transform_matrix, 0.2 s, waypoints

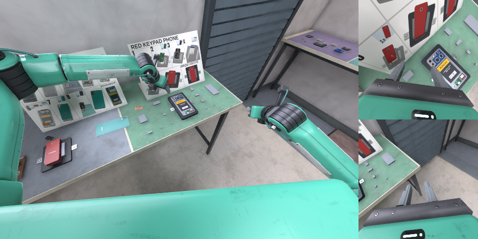R 510 -388 938, 75 -14 -65, -18 -98 1, 34. L 701 46 932, 39 -23 -89, -51 -86 0, 71. Base. Camera 130 -7 1388, 61 -4 -79, -7 -100 0
right matrix: 0.638 -0.181 0.748 0.510 -0.112 -0.983 -0.143 -0.388 0.762 0.007 -0.648 0.938; gripper: 0.034
left matrix: 0.767 -0.506 0.394 0.701 -0.451 -0.862 -0.230 0.046 0.456 -0.001 -0.890 0.932; gripper: 0.071
base: 0.000 0.000 0.000

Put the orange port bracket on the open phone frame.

right matrix: 0.638 -0.182 0.749 0.510 -0.111 -0.983 -0.144 -0.387 0.762 0.009 -0.647 0.939
left matrix: 0.919 -0.286 0.270 0.682 -0.275 -0.958 -0.080 0.109 0.281 -0.001 -0.960 0.922; gripper: 0.065
